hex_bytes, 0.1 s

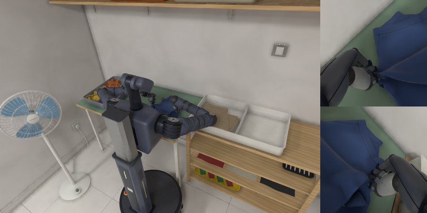R 44 1078 1348, -3 100 2, 34 -1 94, 0, tips 16 38 123, 21 54 125, 4 52 125, -13 48 122, -27 51 109. L -160 1062 1470, 1 100 2, -56 2 -83, 0, tips 15 -36 124, 21 -50 126, 5 -48 125, -13 -47 122, -27 -49 109. Base. Camera 1880, -6 60 80, 100 9 0

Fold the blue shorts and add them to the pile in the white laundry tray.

8027FF7CD800800800FFF8008008008008008008008008008008008007FB7F1800800800800800800800FFF800800800800800800800800800800800800800800800800800800
